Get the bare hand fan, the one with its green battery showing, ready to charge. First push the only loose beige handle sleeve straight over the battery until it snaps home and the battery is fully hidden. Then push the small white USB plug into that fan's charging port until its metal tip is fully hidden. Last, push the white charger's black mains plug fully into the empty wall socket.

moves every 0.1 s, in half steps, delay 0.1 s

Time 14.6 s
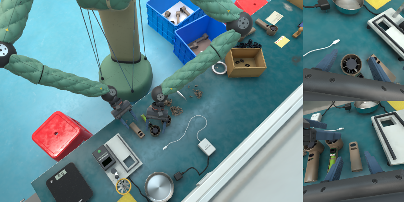C566 R469794341555558440427500432056e342680383 L500791330489571430401500516080e597696435

R504546498497500499500 L496534500
R500522500 L499516503
L497504504
R498496501
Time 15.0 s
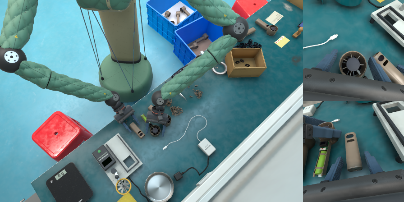C566 R471805339555557440426500432056e345691385 L499800329488571430401500517080e595701435

hold
hold
hold
hold
L499494503
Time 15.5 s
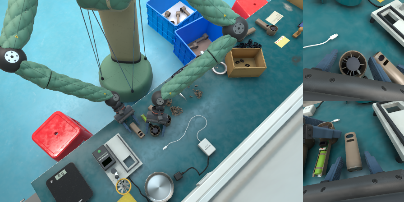C566 R471805339555557439426500432056e345691385 L499800329488571430401500517080e595701434

hold
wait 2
R498496501500500500460 L496496502500500500460
R498496501500500500460 L496496502500500500460
R499496503500500500460 L499496503500500500460
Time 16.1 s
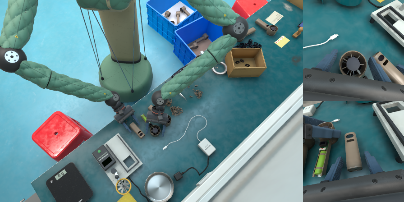C566 R471805339555557440426500432056e345691385 L499800329488571430401500517080e595701434

R499498503500500500463 L499498503500500500460
L499498503500500500460
L498496501500500500490
L498496501500500500490
L498496501500500500490
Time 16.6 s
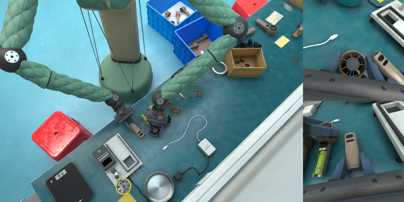C566 R471805339555557439426500432033e345691385 L499800329488571430401500517059e595701434

hold
hold
L497496504
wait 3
R487486518
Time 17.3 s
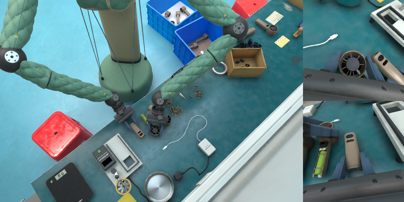C566 R471805339555557439426500432033e345691385 L499800329488571430401500517059e595701434

R474476537500502500500
R463476558500504500500e451516515
R459486576500504500500e442532522
R457494584499506498500e451530522
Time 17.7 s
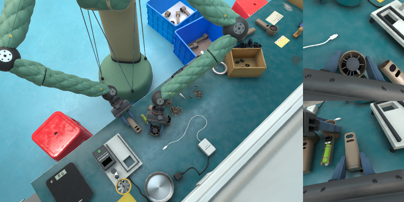C566 R464801350554558438425500434033e334692388 L499800329488571430401500517059e595701434

R461498584499506498500e465526519 L498498501
R477502587500506500500
R495504589500508500500
R524504571500508500500 L501498502
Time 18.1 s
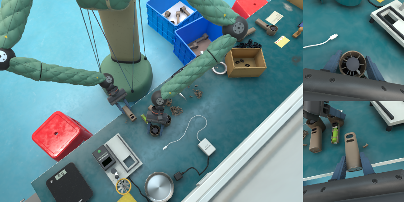C566 R459801367551557436422500437033e328696391 L499800329488571430401500517059e595701434

R546506552
R548506531500502500500
R535502515500502500500
R517498507
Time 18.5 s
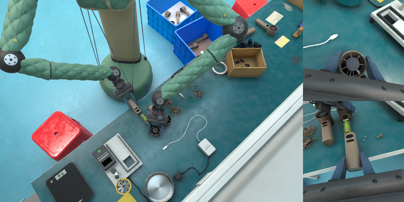C566 R467803376549557434420500440033e335703392 L499800329488571430401499517059e595701434

L498498501
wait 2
R498498501
R498498496
R501498493497498499500
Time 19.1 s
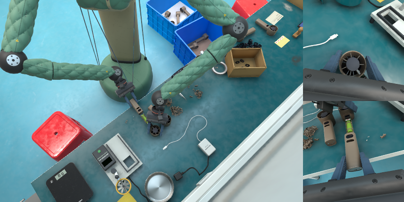C566 R469803376549557434420500440033e337704392 L499800329488571430401500517059e595701434

R502498492
R503498494
R505496493
R505496493e514492492
